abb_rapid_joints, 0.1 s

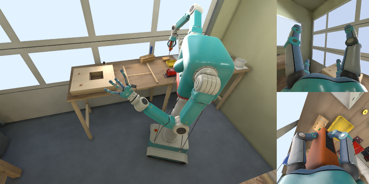R joints 12 121 -76 89 -36 39 26, 157 -734 203, 4 -2 -100, -25 97 -3, 35, tips 0 -24 121, 25 0 121, 0 25 121, -23 0 122. L joints 5 11 3 117 -81 10 -121, 516 279 419, 83 -24 51, -55 -52 65, 126, tips 0 73 123, 73 0 123, 0 -73 123, -73 0 123. Torso joints 616. Base. Camera 280 831 910, 11 -70 -70, -98 -19 3
T_ROB_R: MoveAbsJ [12.4,120.6,-75.9,88.9,-35.8,38.6,26.0], vmax, fine, tool0;
T_ROB_R: g_MoveTo 34.8;
T_ROB_R: Set_thumb [0.0,-23.6,121.4];
T_ROB_R: Set_index [24.9,0.0,121.0];
T_ROB_R: Set_middle [0.0,24.6,121.2];
T_ROB_R: Set_ring [-23.4,0.0,121.5];
T_ROB_L: MoveAbsJ [5.3,10.9,3.3,116.9,-80.9,10.3,-121.3], vmax, fine, tool0;
T_ROB_L: g_MoveTo 126.1;
T_ROB_L: Set_thumb [0.0,72.7,123.1];
T_ROB_L: Set_index [72.8,0.0,123.1];
T_ROB_L: Set_middle [0.0,-72.8,123.1];
T_ROB_L: Set_ring [-72.8,0.0,123.1];
Set_torso [616.0];
Set_base [0.0,0.0,0.0];

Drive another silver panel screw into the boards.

T_ROB_R: MoveAbsJ [12.4,120.7,-76.0,89.2,-35.7,38.4,25.9], vmax, fine, tool0;
T_ROB_R: g_MoveTo 20.0;
T_ROB_R: Set_thumb [0.0,6.4,101.8];
T_ROB_R: Set_index [-17.1,0.0,88.0];
T_ROB_R: Set_middle [1.0,-17.4,89.1];
T_ROB_R: Set_ring [16.6,0.0,90.0];
T_ROB_L: MoveAbsJ [5.3,10.8,3.4,116.9,-80.8,10.4,-121.4], vmax, fine, tool0;
Set_base [-0.2,0.0,0.0];
